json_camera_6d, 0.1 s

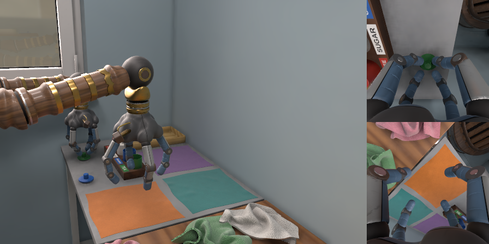R -125 144 881, -3 95 30, -46 -28 84, 110, tips 0 -65 179, 65 0 178, 0 65 178, -64 0 179. L -418 115 1323, -4 96 29, -30 27 -91, 35, tips 0 27 179, 27 0 179, 0 -27 179, -27 0 178. Base. Camera 1341, 3 -95 -30
{"right": {"position": [-0.125, 0.144, 0.881], "rotation": [-0.888, 0.110, -0.446, -0.459, -0.279, 0.844], "gripper": 0.110, "thumb": [0.000, -0.065, 0.179], "index": [0.065, 0.000, 0.178], "middle": [0.000, 0.065, 0.178], "ring": [-0.064, 0.000, 0.179]}, "left": {"position": [-0.418, 0.115, 1.323], "rotation": [0.952, 0.121, -0.280, -0.303, 0.270, -0.914], "gripper": 0.035, "thumb": [0.000, 0.027, 0.179], "index": [0.027, 0.000, 0.179], "middle": [0.000, -0.027, 0.179], "ring": [-0.027, 0.000, 0.178]}, "base": [0.000, 0.000, 0.000]}

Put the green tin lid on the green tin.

{"right": {"position": [-0.125, 0.144, 0.882], "rotation": [-0.888, 0.110, -0.446, -0.459, -0.279, 0.844], "gripper": 0.110, "thumb": [0.000, -0.064, 0.179], "index": [0.065, 0.000, 0.178], "middle": [0.000, 0.065, 0.178], "ring": [-0.064, 0.000, 0.178]}, "left": {"position": [-0.419, 0.127, 1.327], "rotation": [0.952, 0.121, -0.280, -0.303, 0.272, -0.913], "gripper": 0.034, "thumb": [0.000, 0.027, 0.179], "index": [0.027, 0.000, 0.179], "middle": [0.000, -0.027, 0.178], "ring": [-0.027, 0.000, 0.178]}, "base": [0.000, 0.000, 0.000]}
